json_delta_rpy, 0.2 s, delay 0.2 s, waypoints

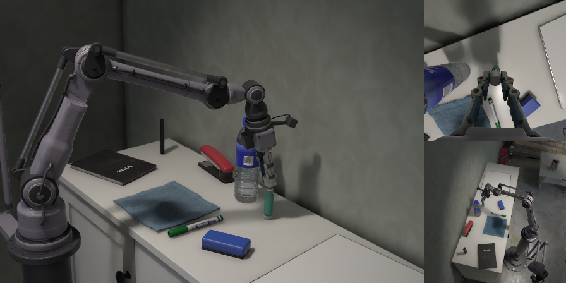R 525 -202 121, 22 -7 -97, -32 -95 0, 23. Camera -446 -1227 766, 57 74 -37, 80 -60 2

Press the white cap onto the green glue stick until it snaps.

{"arm": {"position": {"x": 0.2, "y": -1.9, "z": -6.3}, "grip": 0.00}}
